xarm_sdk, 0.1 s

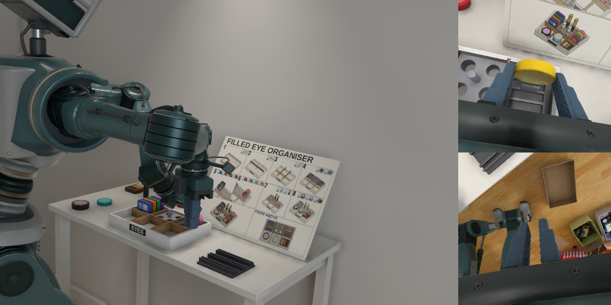R 298 -302 159, 0 0 -100, -5 -100 0, 13. L 454 -32 88, 73 23 -65, 31 -95 0, 51. Base. Camera -296 -1292 604, 56 80 -23, 83 -56 7
right.set_servo_cartesian([298.3, -301.9, 159.4, -179.7, 0.1, -2.9])
right.set_gripper_position(100)
left.set_servo_cartesian([453.9, -32.3, 87.7, 179.9, -49.7, 18.1])
left.set_gripper_position(392)
base.move(0.0, 0.0, 0.0)

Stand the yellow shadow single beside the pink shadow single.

right.set_servo_cartesian([298.2, -301.6, 159.5, -179.7, 0.1, -2.9])
left.set_servo_cartesian([453.9, -32.3, 82.7, 179.5, -49.5, 18.4])
left.set_gripper_position(354)
